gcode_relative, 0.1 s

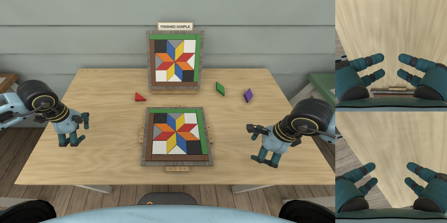R 298 -328 76, 0 0 -100, 94 -35 0, 59, tips 19 -38 120, 19 38 120, -19 38 120, -19 -38 120. L 360 331 77, 0 0 -100, 100 2 0, 24, tips 19 20 109, 19 -20 109, -19 -20 109, -19 20 109. Base. Head 0 55. Camera 124 0 568, 57 0 -82, 0 -100 0

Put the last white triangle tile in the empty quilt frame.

M2
